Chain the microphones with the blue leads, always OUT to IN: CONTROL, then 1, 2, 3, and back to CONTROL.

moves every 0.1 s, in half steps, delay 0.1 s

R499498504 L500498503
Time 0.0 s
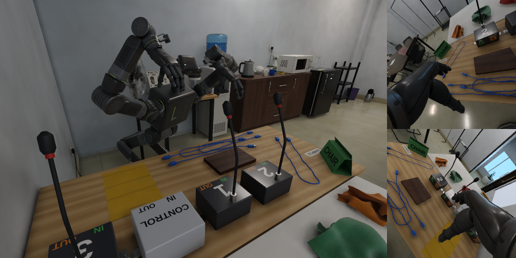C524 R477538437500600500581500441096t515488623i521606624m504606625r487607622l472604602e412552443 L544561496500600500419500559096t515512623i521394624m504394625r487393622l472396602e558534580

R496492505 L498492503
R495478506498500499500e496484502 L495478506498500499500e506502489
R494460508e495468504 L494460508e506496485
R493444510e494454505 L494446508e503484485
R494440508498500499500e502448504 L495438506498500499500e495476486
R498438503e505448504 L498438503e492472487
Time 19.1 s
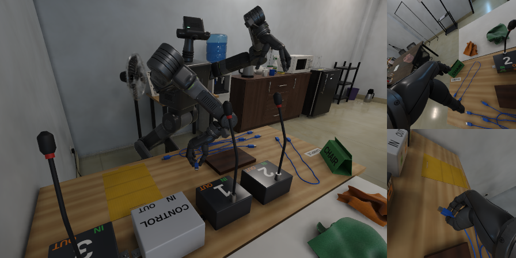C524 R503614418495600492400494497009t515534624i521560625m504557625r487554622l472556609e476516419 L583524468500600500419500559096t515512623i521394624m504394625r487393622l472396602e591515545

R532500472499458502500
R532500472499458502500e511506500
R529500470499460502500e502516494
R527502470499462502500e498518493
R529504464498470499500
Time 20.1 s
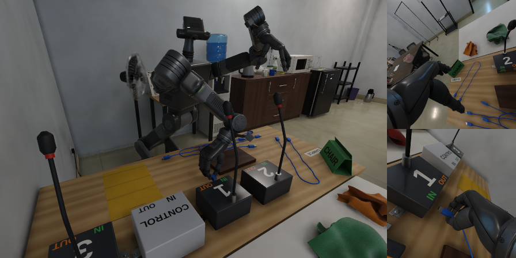C524 R517616402497599490414492450009t515535624i521560625m504557625r487554622l472556609e482520419 L583524468500600500419500559096t515512623i521394624m504394625r487393622l472396602e591515545

hold
hold
hold
R501496496
R504496491
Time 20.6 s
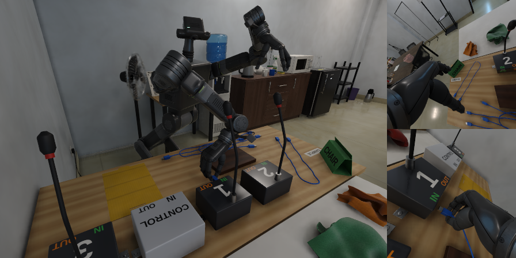C524 R518616401497599490414492450009t515535624i521560625m504557625r487554622l472556609e482520419 L583524468500600500419500559096t515512623i521394624m504394625r487393622l472396602e591515545

R505498487
R505498491
R505498493
R505496493
R505496493
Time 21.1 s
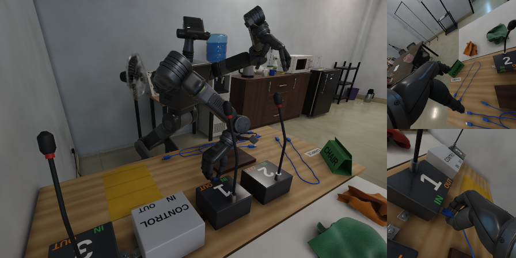C524 R519616398497599490414492450009t515535624i521560625m504557625r487554622l472556609e483521419 L583524468500600500419500559096t515512623i521394624m504394625r487393622l472396602e591515545

R505496493
hold
hold
hold
R507496494t504528488i499484494m501492497l500499500
R511496489497500497500t506537481i498479491m501489495
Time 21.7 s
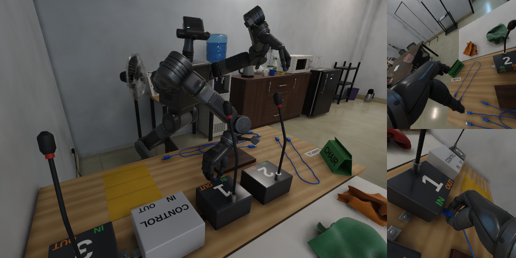C524 R519616397497599490414492450009t514535624i521560625m504557625r487554622l472556609e483521420 L583524468500600500419500559096t515512623i521394624m504394625r487393622l472396602e591515545

R514496486i498478491
R514494486t506537480m500488494r500498500
R515492484496498499500i503477491
R518492481495498496500t507537480i504476490m502487494r501497499l500499500
R519494479
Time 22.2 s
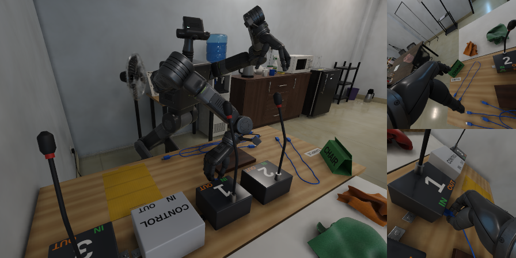C524 R521616396497599490414492450008t513537623i516561625m502557625r487554622l472555609e485522420 L583524468500600500419500559096t515512623i521394624m504394625r487393622l472396602e591515545

R519494477
R521494478495498496500
hold
Rt506538480m501486494l500499500
hold
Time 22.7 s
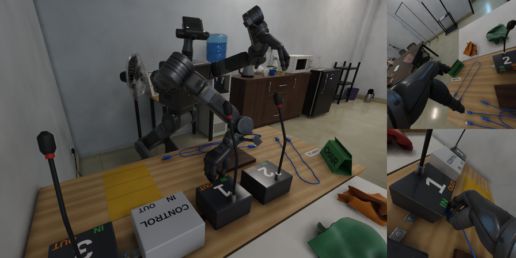C524 R521616395497599490413492451008t514537623i524561626m504558626r488554622l472553609e485522420 L582524469501600500419501559096t515512623i521394624m504394625r487393622l472396602e591515545

hold
R514494486
R507496494497498497500
R499496502498498499500t507538479i495474489r500496499
R495498507500500500500
R495498509
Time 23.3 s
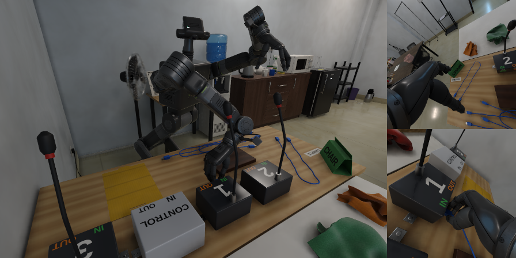C524 R521616395497599489413492451008t515537623i523561626m504558626r487554622l472553609e485521420 L583524468500600500419500559096t515512623i521394624m504394625r487393622l472396602e591515545

Rt506539479m500485493r501493497l500499500
hold
hold
hold
R498498506t505536481i497477490m502488494r501496498l500501500
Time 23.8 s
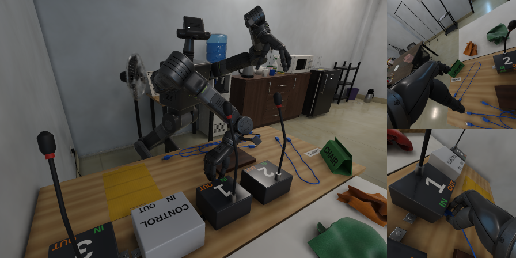C524 R521616395498599489413492450007t515536624i522561626m502556626r487552622l472552609e484521420 L583524467500600500419500559096t515512623i521394624m504394625r487393622l472396602e591515545

Rt502518492i498489495m501497497r500505499l500507501
Rt501497499i500503498m500508499r500515500l500516500 L499498504
Rt500489501i502508500m501511500r500512500l500513500
R496496505t500488501i501508500m502512501r500511500l499511499
R499492504t499490501m501506500l500506500
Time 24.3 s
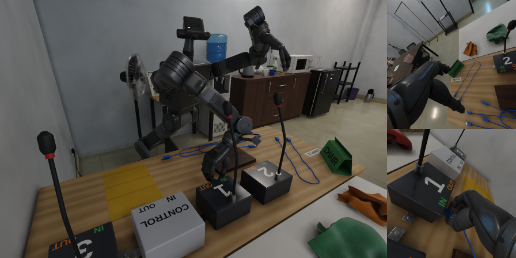C524 R520616396497599489413492451025t515527624i521568625m503567625r488566621l472568609e484521420 L583524468500600500419500559096t515512623i521394624m504394625r487393622l472396602e591515545

R496478509t500497500i500501500l501504500
R491462518e478480500
R480442535t500501500e463468501
R471432553e460462504
R462436571m500500501e457458507
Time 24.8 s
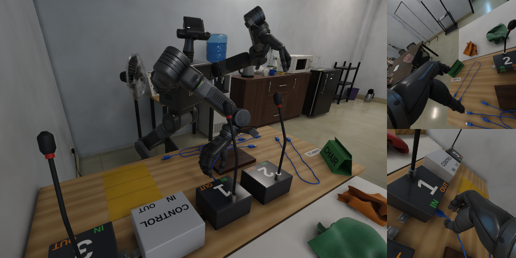C524 R517606401498599489413493451030t515524624i521569625m504569625r487569621l473571609e478515420 L583524467500600500419500559096t515512623i521394624m504394625r487393622l472396602e591515545

R456448580e461466506
R458466576
R463476567
R472488551
R479492537
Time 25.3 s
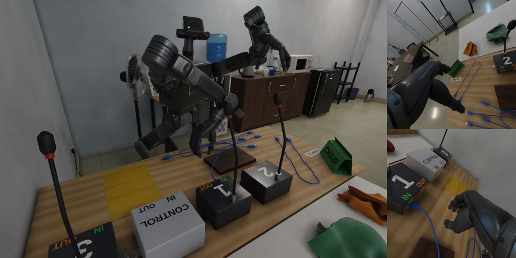C524 R509599417498599489413493451030t515524624i521569625m504569626r487569621l473571609e471509421 L583524468500600500419500559096t515512623i521394624m504394625r487393622l472396602e591515545

R490494522
hold
hold
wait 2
R494500504502504501500
R482504508503512499500e493496502
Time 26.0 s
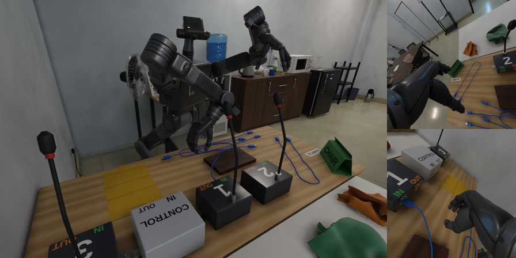C524 R507598420497599489413492451030t515524624i521569625m504569626r487569621l473571609e470508422 L583524468500600500419500559096t515512623i521394624m504394625r487393622l472396602e591515545

R465508514503524497500e487488506
R448512523504536495500e479478509
R429516533505552493500e472476511
R418518541503566493500e465472512
R410516551503580493500e459470516
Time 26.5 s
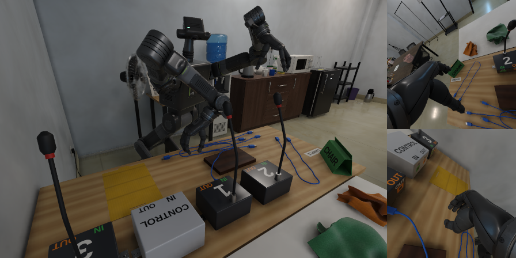C524 R496602425499600493403497477030t515524624i521569625m504569626r487569621l473571609e465503424 L583524468500600500419500559096t515512623i521394624m504394625r487393622l472396602e591515545

R410514562502590494500e454468519
R416510568501596496500e452470520
R426506570498596499500e452474520
R439504569497594501500e454480519
R451502565499590504500e459482518
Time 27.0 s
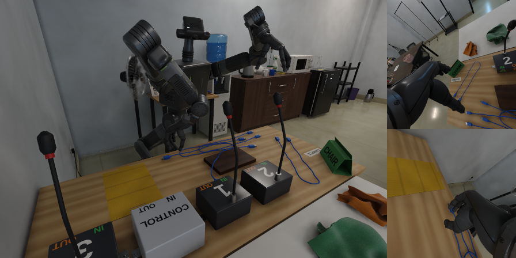C524 R478605438499600494409501542030t515524624i521569625m504569626r487569621l473571609e455497428 L583524468500600500419500559096t515512623i521394624m504394625r487393622l472396602e591515545

R466500555499578504500e462486515
R476498545499562504500e469490514
R486498531499542502500e477494510
R493498519501522503500
hold
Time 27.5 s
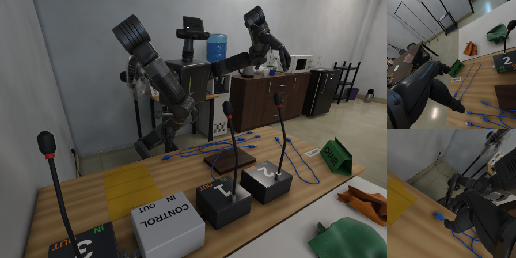C524 R469605450493600495449500586030t515524624i521569625m504569626r487569621l473571609e447494431 L583524468500600500419500559096t515512623i521394624m504394625r487393622l472396602e591515545

R500498504500502500500
hold
R499498502500500500500
R499500502
R499516502e496522483
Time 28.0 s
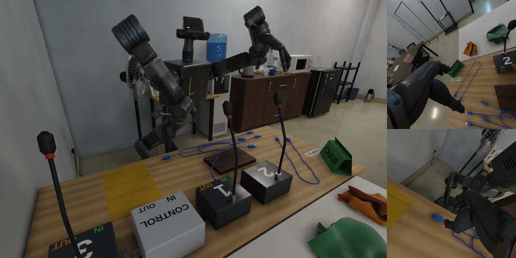C524 R469605450492600496452500588030t515524624i521569625m504569626r487569621l473571609e447494432 L583524468500600500419500559096t515512623i521394624m504394625r487393622l472396602e591515545

R499534502e490542470
R499548502e501552464
R499550502e512544468
R499540502
R500528504
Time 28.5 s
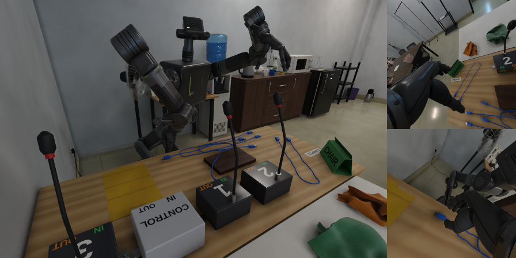C524 R469614450492600496452500588030t515524624i521569625m504569626r487569621l473571609e447502426 L583524467500600500419500559096t515512623i521394624m504394625r487393622l472396602e591515545

R501516503
hold
hold
hold
R499506502
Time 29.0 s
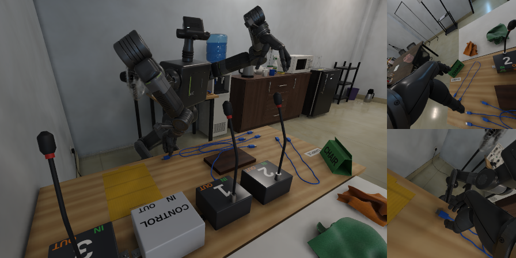C524 R469618450492600496452500588030t515524624i521569625m504569626r487569621l473571609e449505423 L583524468500600500419500559096t515512623i521394624m504394625r487393622l472396602e591515545

R497516501500498500500
R497524501
R499524502500498500500t500503500i500497500m500496500r500498500l500498500
R499518502t500505500i500495500m500494500r500496500l500495500
R499512502i500495500m500494500r500496500
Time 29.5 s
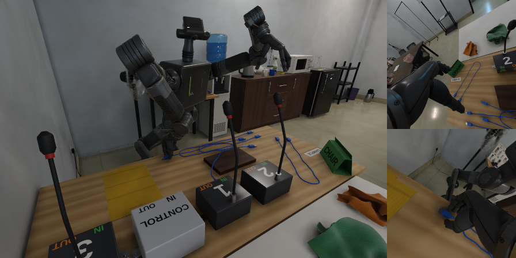C524 R469623450492600496451500587024t515527624i521566625m504565626r487567621l473569610e452509421 L583524467500600500419500559096t515512623i521394624m504394625r487393622l472396602e591515545

R499506502t500504500i500495500m500494500r500496500l500495500
Rt500504500i500495500m500494500r500496500l500494500
Rt500504500i500495500m500494500r500496500l500494500
Rt500504500i500494500m500494500r500496500l500494500
Rt500501500i500499500m500499500r500494500l500493500
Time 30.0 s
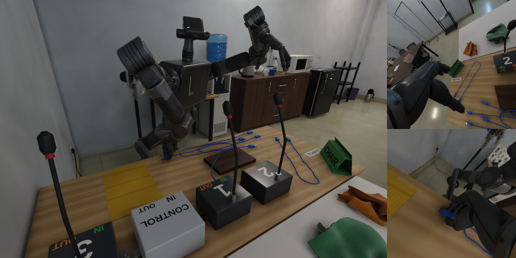C524 R469624450492600496451499587013t515531625i521560626m504558626r487561621l472561610e452510421 L583524468500600500419500559096t515512623i521394624m504394625r487393622l472396602e591515545

Rt500509497i500496498m500498499r500493500
Rt501517494i500493497m501497498
Rt502520493i499490496m501495498
Rt502519494i499488496m501494498r500497500l500499500
R499498502
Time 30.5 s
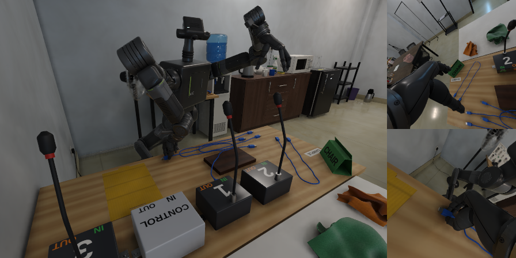C524 R469624450492600496451499587010t515534624i521559626m504558625r487554622l472555610e452510421 L583524468500600500419500559096t515512623i521394624m504394625r487393622l472396602e591515545

Rm500493498
R498490499498498499500t502519493l500499500
R498474495498494499500
R493458484500486500500t501517494r500497499
R489448468500472500500t501514496i499490497m501495498
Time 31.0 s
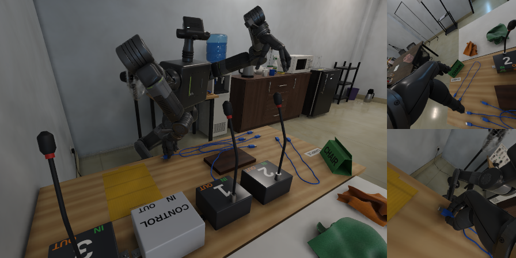C524 R469621449493600496449500586009t516534624i521560626m504557626r487554622l472553610e451508421 L583524467500600500419500559096t515512623i521394624m504394625r487393622l472396602e591515545

R485452451501462503500
R481458437499456502500l500499500
R480470430501456503500t501517494i500489496m500494497
R479476426499456502500t501519493i500488496m500493497
R479482426499456502500t501521492i499487495
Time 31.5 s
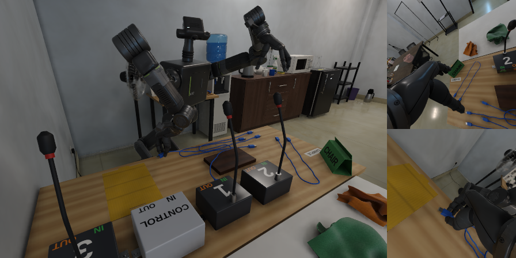C524 R464611434494600494422499563009t516533624i521559626m504556625r487552622l472552610e448500427 L583524468500600500419500559096t515512623i521394624m504394625r487393622l472396602e591515545

R481486426499458502500
R481488426499456502500t501519494i499488496
R482492424499456502500t501521493i500486495
R482494424499456502500t501518494i500488496
R482496424499456502500t501520493i499486495m501493497r501497500e502498501
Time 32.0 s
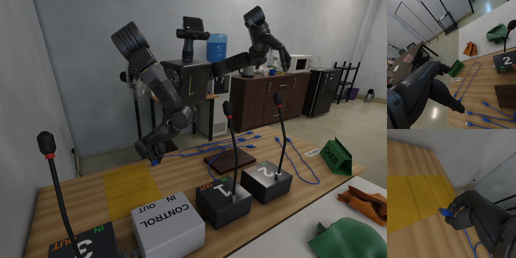C524 R460609415495600493405498531009t516534624i522559626m504556626r487552622l472552610e447499427 L583524468500600500419500559096t515512623i521394624m504394625r487393622l472396602e591515545

R485498423499456502500t501521492l500499500e502498501
R485500423497456501500t501518494i498488496
R486502424497456501500t501520493i498487495
R487502422497456501500t501521492i499486495
R490504421499456502500
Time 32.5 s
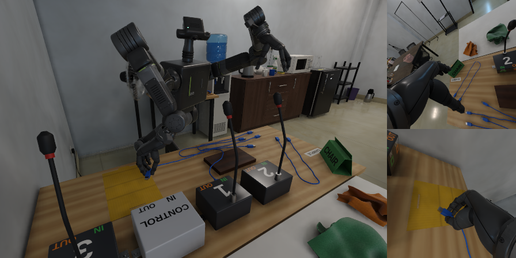C524 R456610396497600491400497495009t516534624i521559626m504556626r487551623l472551610e446500427 L583524468500600500419500559096t515512623i521394624m504394625r487393622l472396602e591515545

R491506424499456502500
R495508423500456500500
R497510424498456499500
R502512428497462501500e501520487
R505514431497472501500e508524484
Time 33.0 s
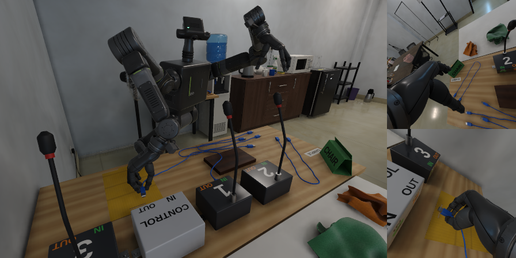C524 R455613377500600491408496460009t516534624i522559626m504556626r487552623l472551610e444504425 L583524468500600500419500559096t515512623i521394624m504394625r487393622l472396602e591515545

R512512442498484499500
R514512454t501518494i499487496
R511506472t500516495i499488496m500494498
R505502487i499489496
hold
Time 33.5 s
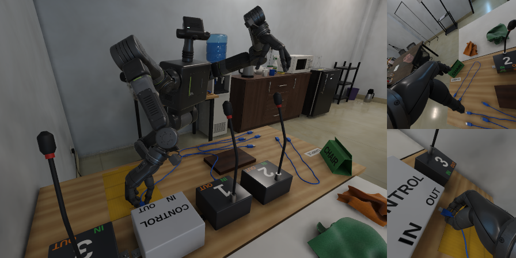C524 R458616367501600490411496454009t516533625i522559626m504555626r487551623l472551610e447509422 L583524467500600500419500559096t515512623i521394624m504394625r487393622l472396602e591515545

hold
R500496504
R501496503
R503496497501494503500
R505494491500490504500
R506494490500492504500
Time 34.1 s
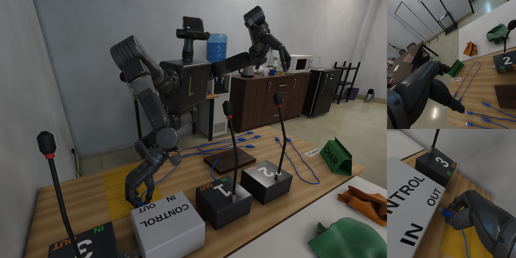C524 R458616366500600491412496452009t516533625i522559626m504555626r488551623l472551610e447509422 L583524468500600500419500559096t515512623i521394624m504394625r487393622l472396602e591515545

R505496491
R503496493
R505496493
R505496493
R504498495
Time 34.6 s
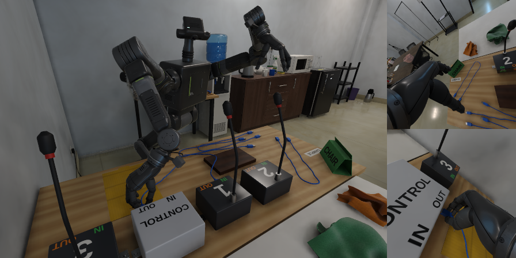C524 R459615364499600491414494450009t516533625i522559626m504555626r488551623l472551610e449510421 L583524468500600500419500559096t515512623i521394624m504394625r487393622l472396602e591515545

hold
R503496499t501519494i499488496m501494497
R503496499t501521493i499487496
Rt501523492i498486495m501493497
hold
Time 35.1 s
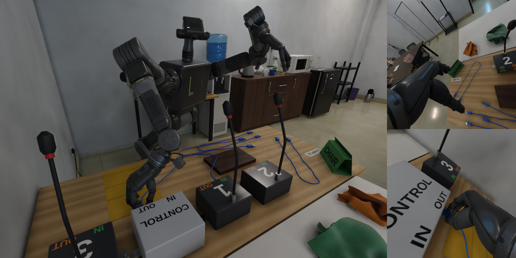C524 R460616363499600491414494450009t516533625i522558626m504555626r487551623l472551610e449510421 L583524468500600500419500559096t515512623i521394624m504394625r487393622l472396602e591515545

R505496498t503533486i498480492m501490495r500497499
R509496493498498499500t505541478i499475488m501487493
R512494490t505542477i499474488l501499500
R516494487497498497500m501486493
R519492484
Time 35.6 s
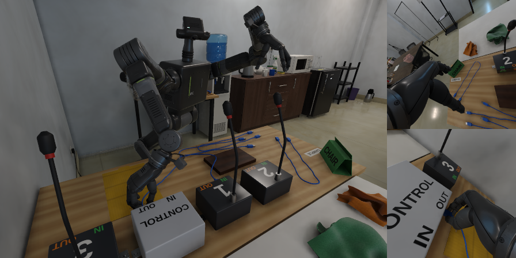C524 R460616362498600491414494450008t516535624i521559626m504556626r487552623l472551610e450511421 L583524468500600500419500559096t515512623i521394624m504394625r487393622l472396602e591515545

R522492481495496496500r502492496
R525492480
R528492478495496496500
R528490477
hold
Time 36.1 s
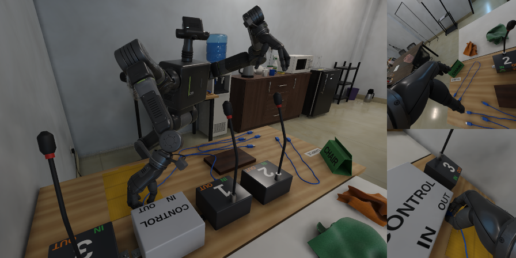C524 R461616361499600491414494450008t516535624i522559627m505556626r488550622l473550610e451512420 L582524468501600500419501559096t515512623i521394624m504394625r487393622l472396602e591515545

hold
hold
R518492486495496496500
R511494494497498497500
R501494503499500497500
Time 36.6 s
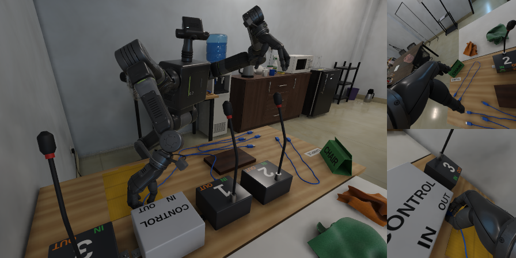C524 R461615361498600491414494450008t516535624i522559627m505556626r488550622l473550610e451512420 L582524468501600500419501559096t515512623i521394624m504394625r487393622l472396602e591515545

R496496509498500499500
R498496510498500499500
R499496508
hold
hold
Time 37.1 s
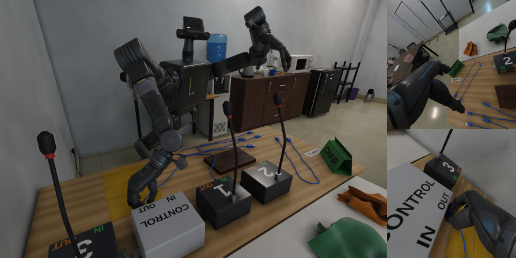C524 R461615362498600491414494450008t518535624i523559627m506556626r488549622l473550610e450511420 L583524467500600500419500558096t515512623i521394624m504394625r487393622l472396602e591515545

Rt502537481i497475489m499487494r500497498l499501500
R500496504t500520492i498489495m499497497r499507500l499506500
Rt498498499i499504498m499510499r499517500l498516501
Rt497490500i500509499m500511500r500515500l500518500
Rt497488500i499508499m500512500r501510500l501511499
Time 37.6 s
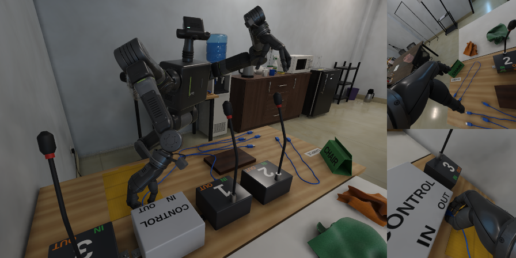C524 R461615362499600491414494450017t517532624i521564625m504563625r487563622l471565610e450510421 L583524468500600500419500559096t515512623i521394624m504394625r487393622l472396602e591515545

R496492505m500506500r500507500l501506499
R494476510t499497501i500502500r500504500
R490456520
R481432538t500501500i500499500
R470422555
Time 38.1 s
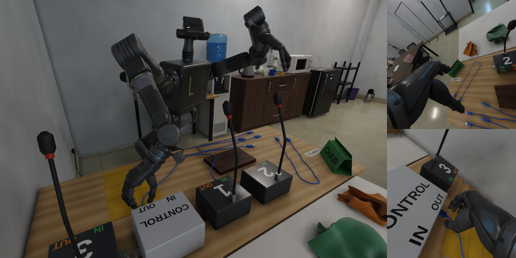C524 R459609365499600490414494450030t515524625i521569625m504569625r487569622l472571609e446505424 L583524467500600500419500559096t515512623i521394624m504394625r487393622l472396602e591515545

R463430567
R463450569
R470472557502500501500
R478486541
R489492524
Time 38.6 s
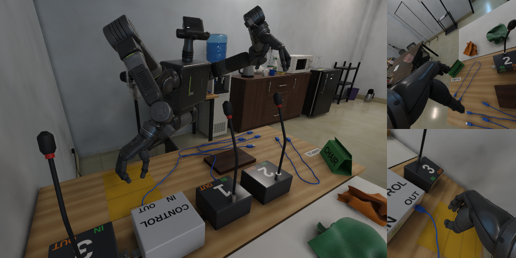C524 R452598378499600490414494450029t515525624i521569625m504569625r487569622l472571609e439494434 L583524468500600500419500559096t515512623i521394624m504394625r487393622l472396602e591515545

R496496511
hold
hold
hold
R497496503
R493494502500502500500
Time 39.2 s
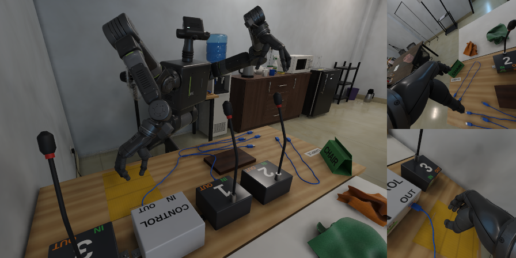C524 R451598380499600491414494450029t515525624i521569625m504569625r487569622l472571609e438492435 L583524468500600500419500559096t515512623i521394624m504394625r487393622l472396602e591515545

R489492502
R482490502498504499500e481502505
R477488504497504501500e467506509
R470488506497506501500e456512509
R465490508498506499500e453514512
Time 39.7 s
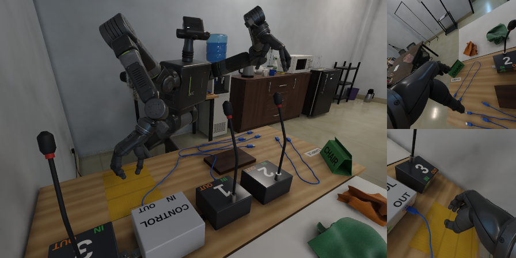C524 R447596380498599490412494452029t515525624i521569625m504569625r487569622l472571609e435492437 L583524468500600500419500559096t515512623i521394624m504394625r487393622l472396602e591515545

R462490509498508499500e446516513
R462492511500508500500e440522516
R463496513501508498500e439530515
R465502514501508498500e436536516
R468506518501508498500e437542514
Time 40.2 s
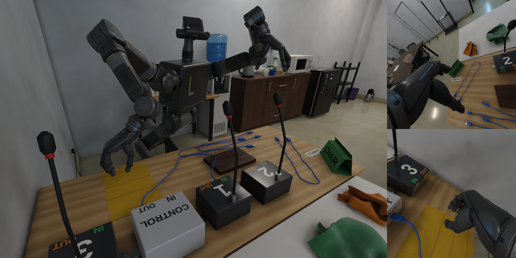C524 R437595382499600490409495458029t515525624i521569625m504569625r487569622l472571609e419498441 L583524468500600500419500559096t515512623i521394624m504394625r487393622l472396602e591515545

R476510519503506499500e440550511
R481516521505504498500e443556510
R490520520505502498500e446562507
R499520519505500498500e454566504
R509520516505498498500e461568500
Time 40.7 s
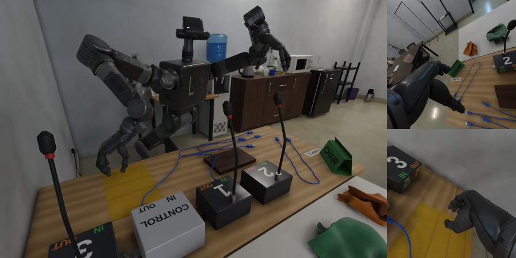C524 R433599386500600493408498461029t515525624i521569625m504569625r487569622l472571609e408508443 L583524468500600500419500559096t515512623i521394624m504394625r487393622l472396602e591515545

R518520514505496498500e469570497
R525518512505494498500e475572493
R533514508503494499500e483568489
R538508506502492501500e493564484
R544506504500490500500e503560480
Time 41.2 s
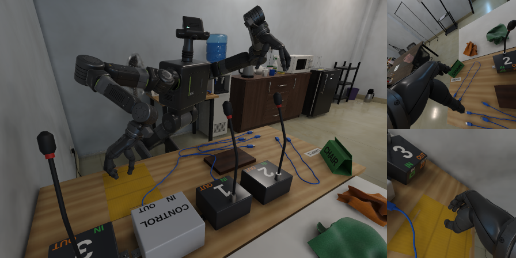C524 R439604389502600497410501457029t515525624i521569625m504569625r487569622l472571609e400527442 L583524468500600500419500559096t515512623i521394624m504394625r487393622l472396602e591515545

R546498503500490500500e505556481
R547494501497490501500e507548481
R546488498497490501500e512542481
R544486498497488503500e517536479
R540480496497490503500e516530480
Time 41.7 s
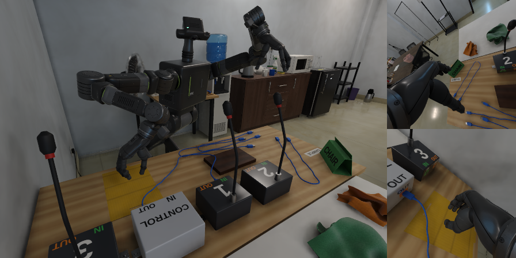C524 R449603388502600496413500450029t515525624i521569625m504569625r487569622l472571609e402537438 L583524468500600500419500559096t515512623i521394624m504394625r487393622l472396602e591515545

R538480495495490502500e518524481
R531480497495492502500e517516485
R529480496495494502500e512516485
R522480498495496502500
R518484498496496500500
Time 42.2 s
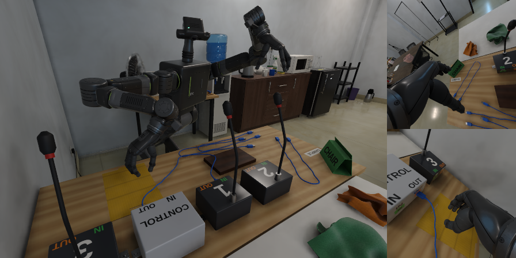C524 R457599387500600493417496444029t515525624i521569625m504569625r487569622l472571609e405542434 L583524468500600500419500559096t515512623i521394624m504394625r487393622l472396602e591515545

R511488500
R508492501
hold
hold
R499498502499500502500
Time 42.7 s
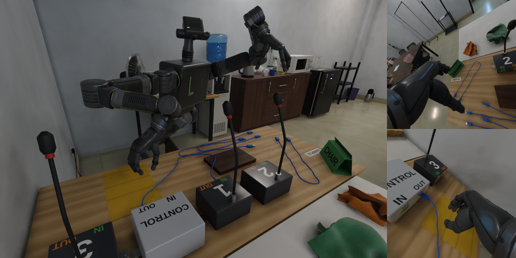C524 R459597386500600491418495443029t515525624i521569625m504569625r487569622l472571609e407543432 L583524468500600500419500559096t515512623i521394624m504394625r487393622l472396602e591515545

hold
hold
R512496509500496500500
R531496519501492498500
R559498536501484498500
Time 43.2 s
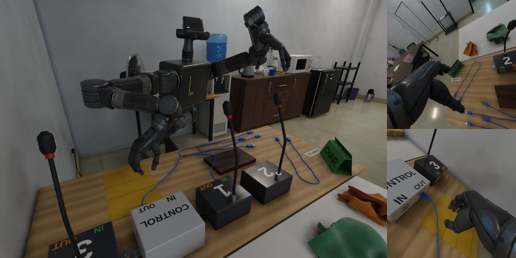C524 R460597387499600491419494442029t515525624i521569625m504569625r487569622l472571609e407543432 L583524468500600500419500559096t515512623i521394624m504394625r487393622l472396602e591515545

R582498549501478498500
R597498561500474500500
R601498567500472500500
R600500573500470500500
R597502576501472498500e582504459
